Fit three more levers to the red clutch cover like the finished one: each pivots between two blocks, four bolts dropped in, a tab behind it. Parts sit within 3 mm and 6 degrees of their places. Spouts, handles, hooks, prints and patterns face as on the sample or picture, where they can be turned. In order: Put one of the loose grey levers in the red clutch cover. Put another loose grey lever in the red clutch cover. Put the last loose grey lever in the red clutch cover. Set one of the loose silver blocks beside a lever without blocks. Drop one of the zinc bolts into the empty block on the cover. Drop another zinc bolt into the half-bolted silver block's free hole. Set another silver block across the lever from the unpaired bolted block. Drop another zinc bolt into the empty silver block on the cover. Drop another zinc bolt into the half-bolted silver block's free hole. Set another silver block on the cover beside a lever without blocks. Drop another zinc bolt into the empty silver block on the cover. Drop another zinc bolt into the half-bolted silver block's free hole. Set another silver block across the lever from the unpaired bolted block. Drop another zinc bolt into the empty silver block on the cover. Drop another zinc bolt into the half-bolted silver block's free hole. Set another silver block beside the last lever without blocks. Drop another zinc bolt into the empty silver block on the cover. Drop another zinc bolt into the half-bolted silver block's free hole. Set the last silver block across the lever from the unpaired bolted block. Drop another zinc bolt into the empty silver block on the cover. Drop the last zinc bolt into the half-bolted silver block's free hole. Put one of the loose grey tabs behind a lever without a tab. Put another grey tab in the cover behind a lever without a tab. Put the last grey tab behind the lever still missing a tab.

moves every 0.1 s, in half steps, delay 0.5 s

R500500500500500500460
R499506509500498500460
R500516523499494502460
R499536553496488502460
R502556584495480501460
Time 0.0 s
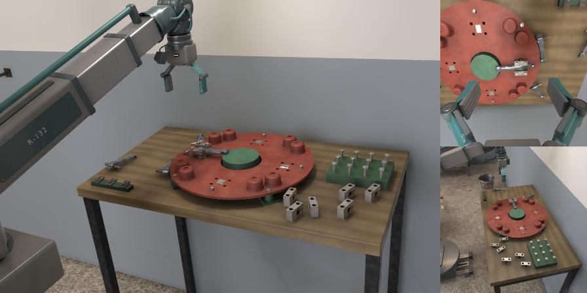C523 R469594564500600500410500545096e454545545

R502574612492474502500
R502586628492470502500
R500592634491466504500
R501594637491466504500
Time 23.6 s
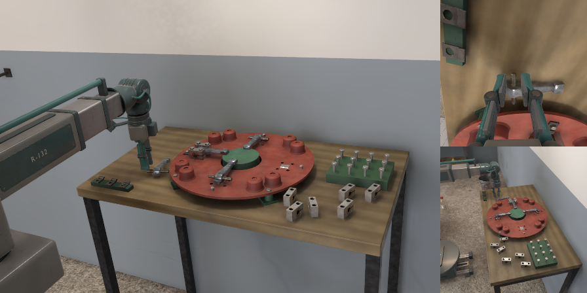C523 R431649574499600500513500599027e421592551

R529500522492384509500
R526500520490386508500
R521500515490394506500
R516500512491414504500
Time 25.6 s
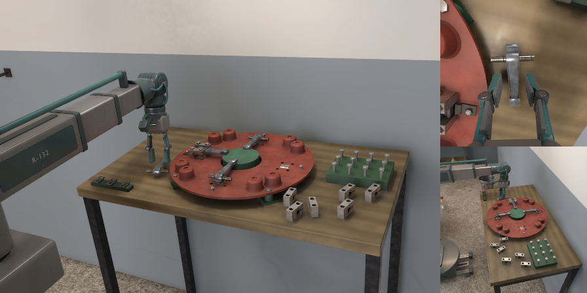C523 R440650580497599484402500519036e431593567

R500502500
R500502500500500500474
R500500500
hold
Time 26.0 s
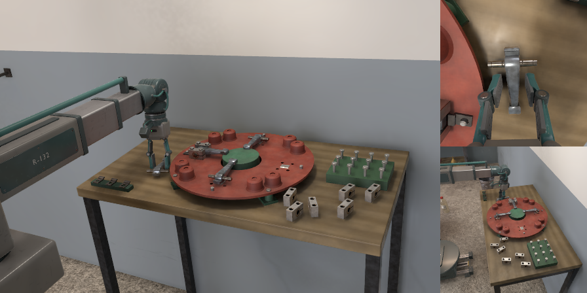C523 R440654579497599484402500519036e431597566

hold
hold
hold
hold
hold
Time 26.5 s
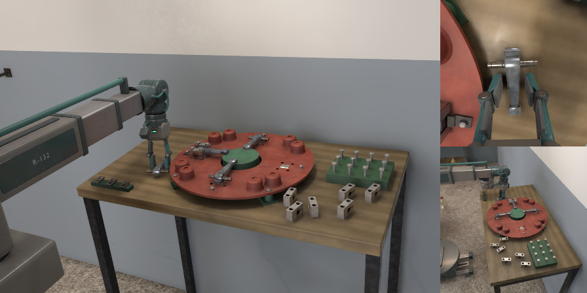C523 R440654579497599484402500519032e431597566

hold
hold
R500482500
R503460499
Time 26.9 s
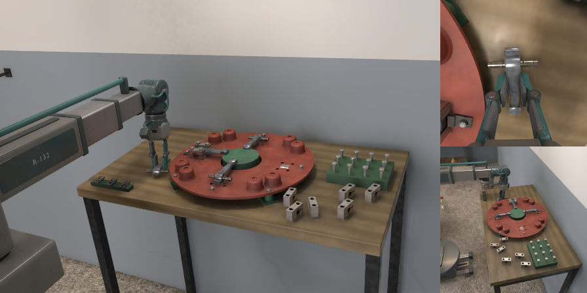C523 R440654579497599484402500519019e431597566

R514426496500496500500
R530404492501488498500
R567396481503474499500
R605406471505458499500
R636434461507444500500
R655462456507434500500
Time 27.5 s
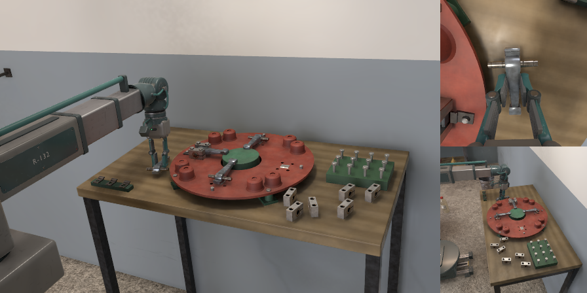C523 R440651579497599484402500519019e431596566

R661484455509428501500
R665494455509426501500
R666498453508426502500
R666498453508426502500
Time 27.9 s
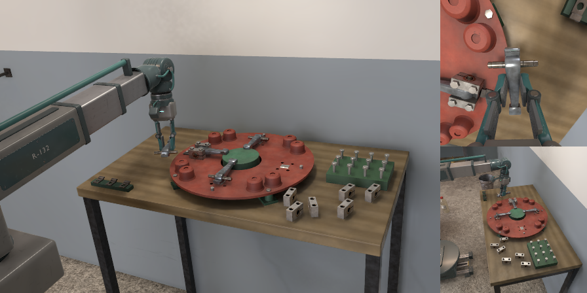C523 R450637577499599486400500505019e437583564

R666498453507426504500
R666498453507426504500
R664498452507426504500
R662500453506428506500
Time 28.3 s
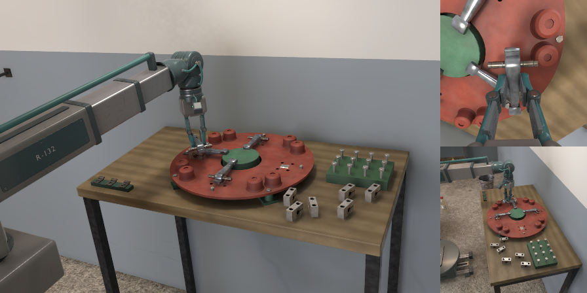C523 R475634570503600491405500468019e456579556

R647508458506436506500
R625516464504448505500
R587526474503464502500
R550530485
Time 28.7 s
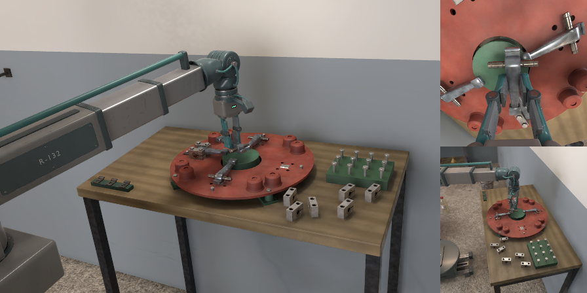C523 R500634563503600496424499435019e478579548

R520524493
hold
R501506498
hold
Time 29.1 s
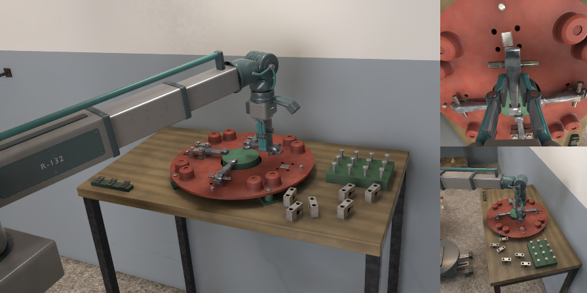C523 R522635557500600500450500414019e501580542

hold
R500498500
hold
R500502500
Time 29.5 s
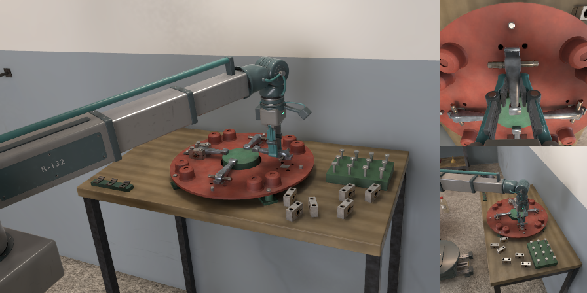C523 R527639555500600500455500411019e507583540

R500508500
R500518500
R500524500
R500524500
R500520500
hold
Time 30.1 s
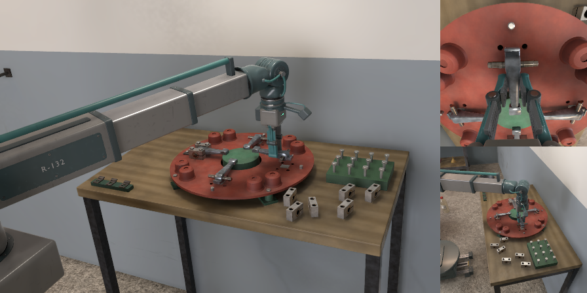C523 R527639555500600500455500411019e507584540

hold
hold
hold
R501500498500500500513
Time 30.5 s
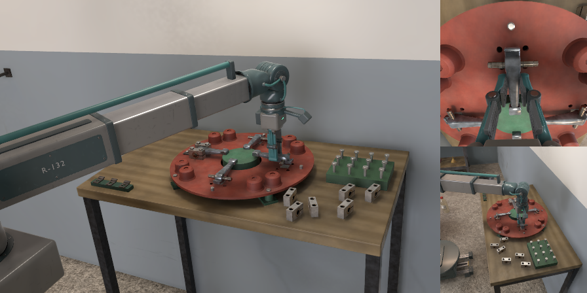C523 R527643555500600500455500411019e507587540

hold
hold
R500502500
hold
hold
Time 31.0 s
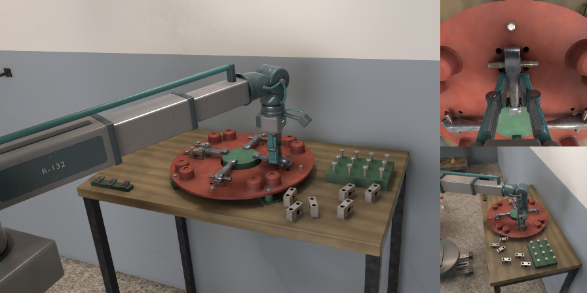C523 R527644555500600500455500411019e507588540

hold
hold
R500480500
R502464497500500500531
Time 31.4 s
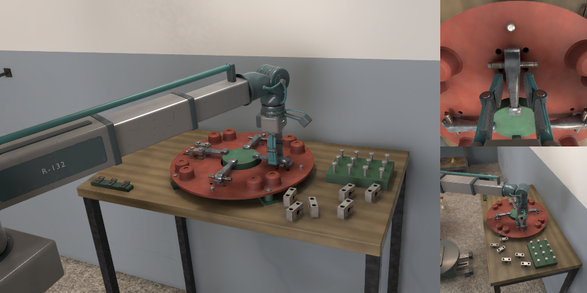C523 R527644555500600500455500411032e507588540

R516452484500504500500
R535456467500508500500
R568468440500514500500
R592484417500520500500
R612494396500526500500
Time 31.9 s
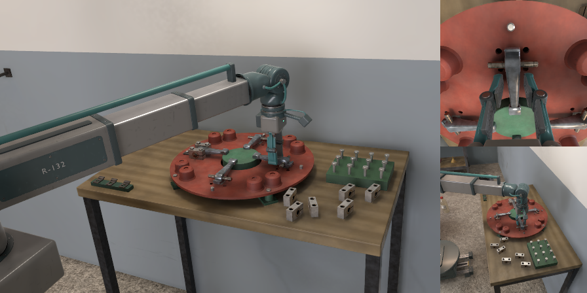C523 R527643555500600500455500411032e507588540

R621500388500530500500
R623502384498532499500
R622508386498530499500
R615526394498528499500
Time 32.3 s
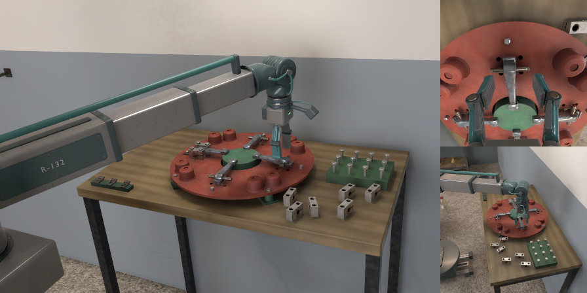C523 R533637550500600501451501413063e510582537

R601546406500524500500
R573554431
R545550459500510500500
R520534482
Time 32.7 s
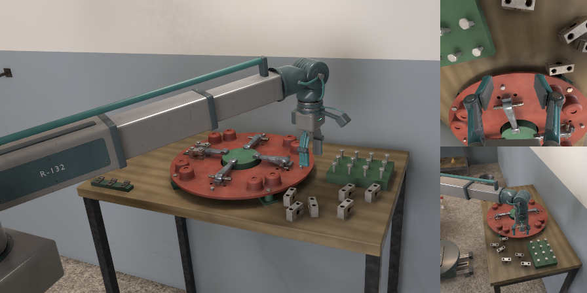C523 R551637533500600500438500421063e527582523

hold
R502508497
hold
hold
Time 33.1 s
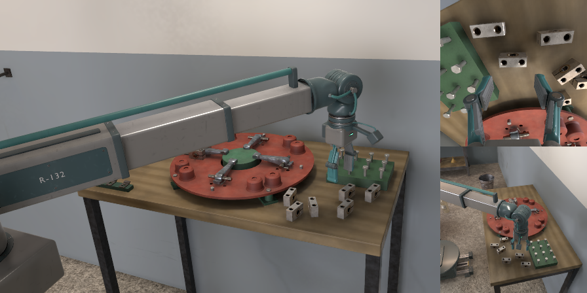C523 R566643519500600501429500429063e542586510

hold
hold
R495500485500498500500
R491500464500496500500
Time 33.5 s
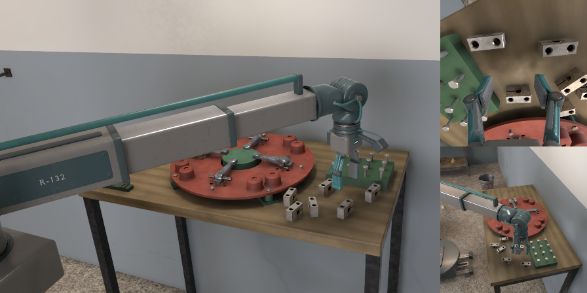C523 R567646518500600500428500430063e544590508

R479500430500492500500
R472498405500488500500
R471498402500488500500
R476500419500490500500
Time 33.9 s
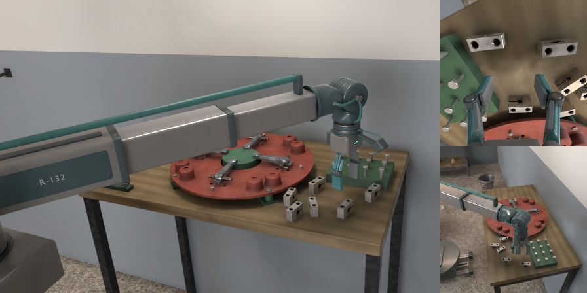C523 R567646518500600500428500430063e544590508

R484500449
hold
hold
hold
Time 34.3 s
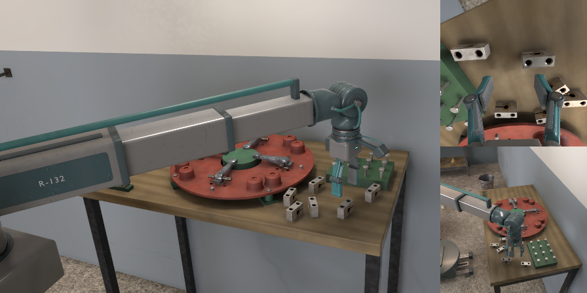C523 R564646508500600500431500427063e541590501

R501500498
hold
hold
R500506500
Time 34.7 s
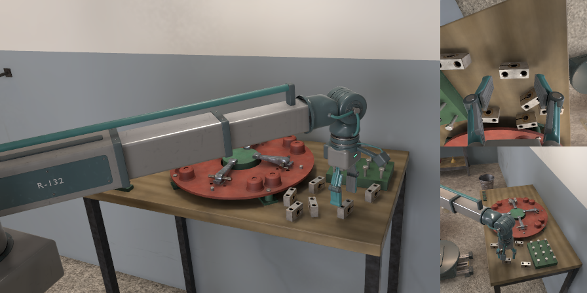C523 R562646499500600501434500425063e538590492

R500514500
R500526500
R500534500
R500534500
R500530500
hold
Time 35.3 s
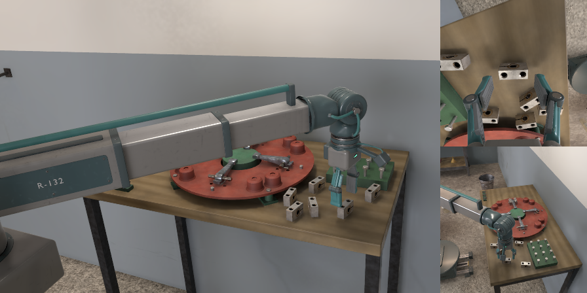C523 R562647499500600500434500425063e538590491

hold
hold
R500500500500500500475
hold
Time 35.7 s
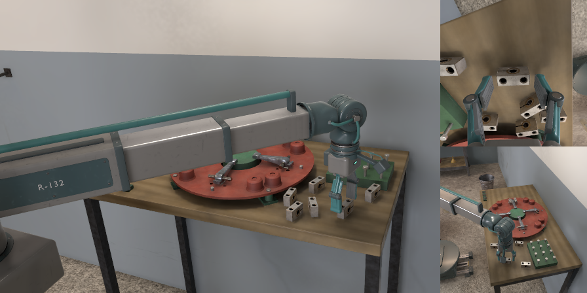C523 R562651499500600500434500425063e538594491

hold
R500500500
hold
hold
hold
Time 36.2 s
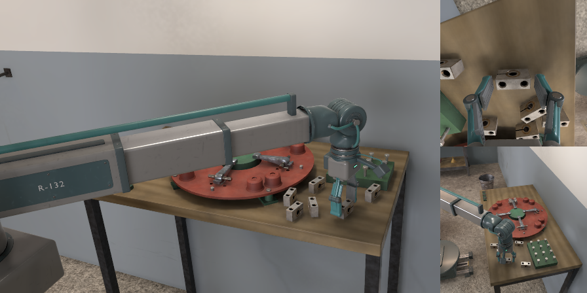C523 R562653499500600500434500425063e538596491

hold
R500480500
R499456502
R497422510500508500500
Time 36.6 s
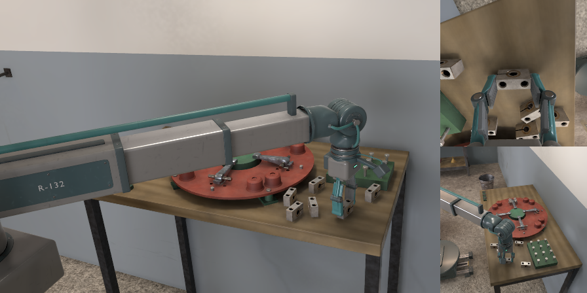C523 R562653499500600500434500425049e538596491

R491400523500520500500
R482402550500546500500
R471420581500572500500
R462448610500596500500
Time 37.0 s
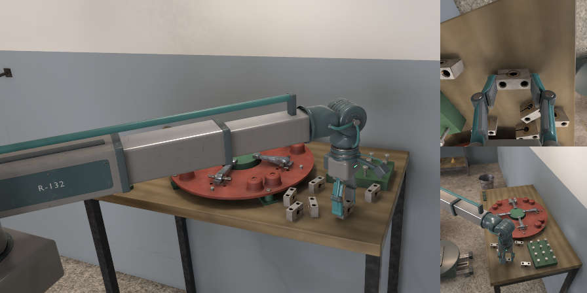C523 R562653499500600500434500425049e538596491

R456474627500612500500
R454490635500620500500
R452496638500624500500
R451498640500626500500
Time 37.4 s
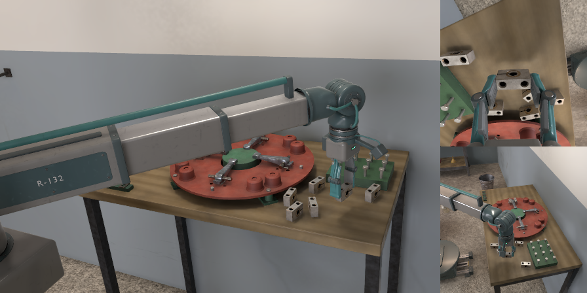C523 R561640502500600500427500431049e537584494

R451498640502626501500
R451500643502626501500
R452500641502626501500
R451500643500626500500
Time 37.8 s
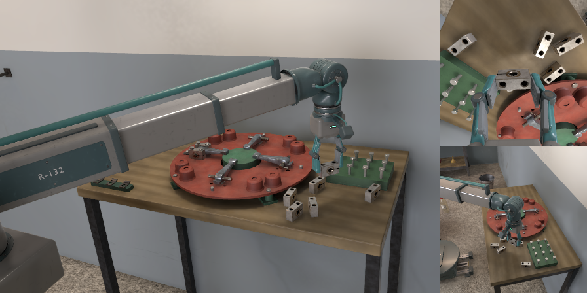C523 R555634519500600500402500478049e532579509

R451498640500626500500
R450498642500626500500
R451498640500628500500
R451500640502628501500
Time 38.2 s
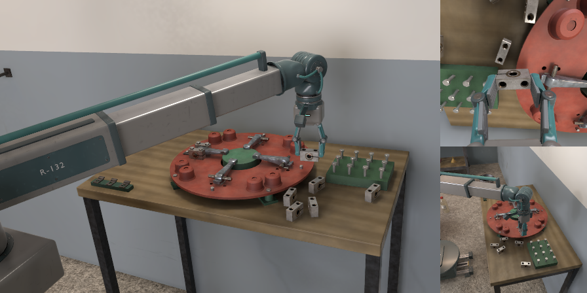C523 R547634541500600500409500543049e526579528

R453500637500624500500
R457506621501610498500
R464514602500592500500
R475526566503562499500
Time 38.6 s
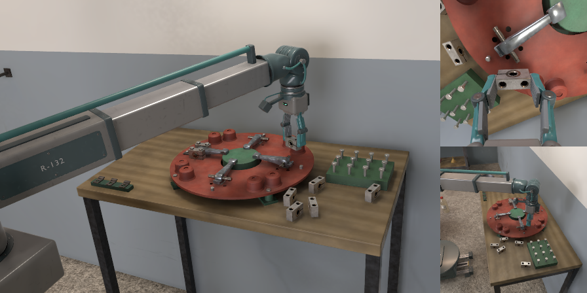C523 R540634563500600499455501589049e520579548

R487532539502538501500
R493528517
hold
hold
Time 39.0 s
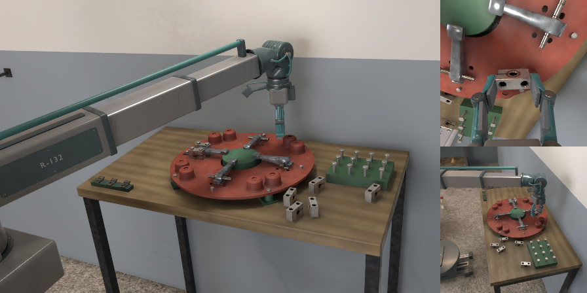C523 R533634584500600499518501598049e514579567

hold
hold
R500506500
R500516500
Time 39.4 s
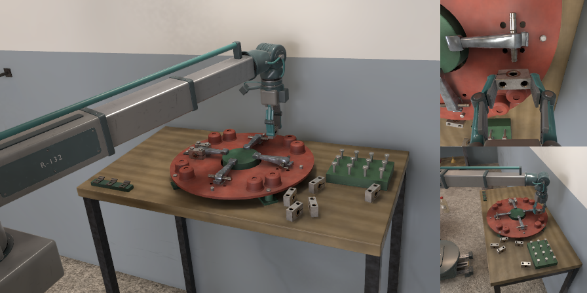C523 R530638592500600500544500590049e512583575

R500526500
R500534500
R497528501
R494520503
R486508508
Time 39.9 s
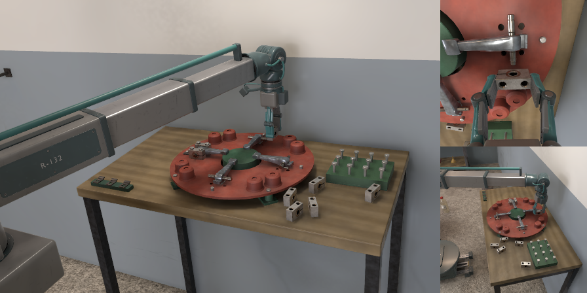C523 R529640592500600500545500589049e512584575

R478502510
R473500514
R471500513
R474500513
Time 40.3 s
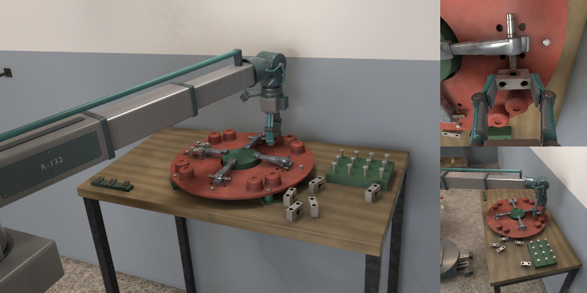C523 R529644592500600500545500589049e512587575

R478500510
hold
hold
hold
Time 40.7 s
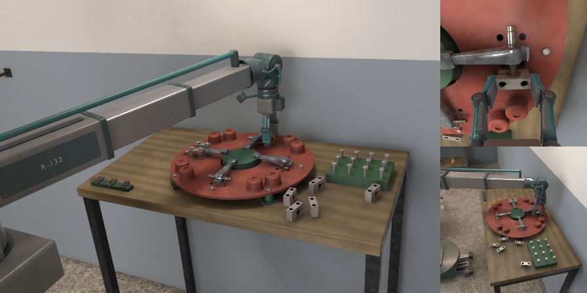C523 R526645594500600500545500589049e509588576

hold
R500500500500500500510
hold
hold
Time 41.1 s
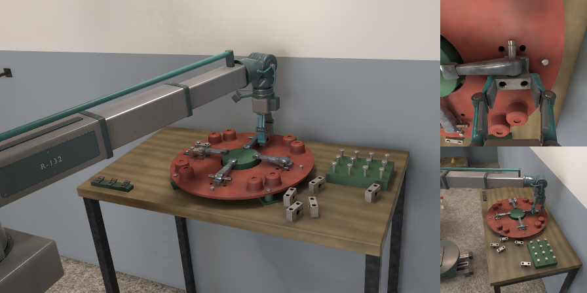C523 R523645596500600500545500589049e506588578

hold
hold
hold
R500480500
R501462498500500500464
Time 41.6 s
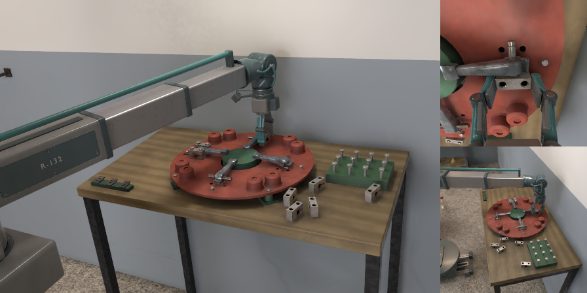C523 R523645596500600500545500589056e506588578

R510452487500496500500
R522456471500492500500
R548470438500484500500
R571482407500476500500
R591492380500468500500
